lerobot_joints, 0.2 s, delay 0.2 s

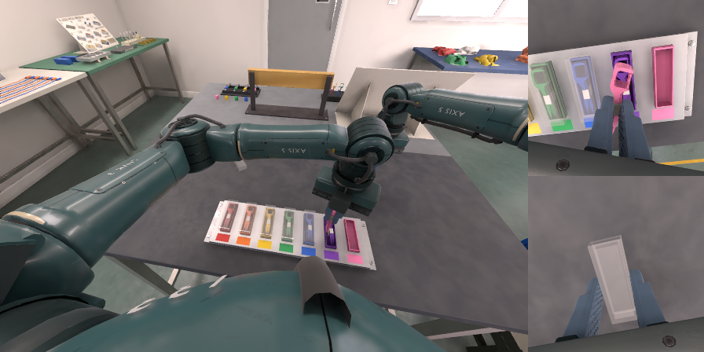R joints 97 25 -110 63 -76 78 32, 587 -191 78, -1 0 -100, 7 -100 0, 30. L joints 78 1 -82 92 -101 98 72, 376 -83 89, 0 0 -100, -30 -96 0, 8. Torso joints 391. Base. Head 13 46. Camera 108 18 470, 68 16 -72, 22 -97 0
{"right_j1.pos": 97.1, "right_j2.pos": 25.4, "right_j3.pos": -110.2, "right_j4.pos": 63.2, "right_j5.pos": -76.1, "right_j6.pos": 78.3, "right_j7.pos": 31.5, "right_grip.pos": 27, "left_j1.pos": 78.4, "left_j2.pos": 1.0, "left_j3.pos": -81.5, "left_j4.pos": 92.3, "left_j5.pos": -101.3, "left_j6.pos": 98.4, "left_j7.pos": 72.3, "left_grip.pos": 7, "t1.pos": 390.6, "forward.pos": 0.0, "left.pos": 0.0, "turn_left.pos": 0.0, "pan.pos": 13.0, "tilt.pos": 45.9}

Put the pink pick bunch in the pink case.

{"right_j1.pos": 97.1, "right_j2.pos": 25.3, "right_j3.pos": -110.1, "right_j4.pos": 63.2, "right_j5.pos": -76.1, "right_j6.pos": 78.3, "right_j7.pos": 31.5, "right_grip.pos": 19, "left_j1.pos": 78.0, "left_j2.pos": -10.4, "left_j3.pos": -82.1, "left_j4.pos": 77.9, "left_j5.pos": -104.1, "left_j6.pos": 96.8, "left_j7.pos": 89.1, "left_grip.pos": 0, "t1.pos": 390.6, "forward.pos": 0.2, "left.pos": 0.2, "turn_left.pos": 0.0, "pan.pos": 13.0, "tilt.pos": 45.9}
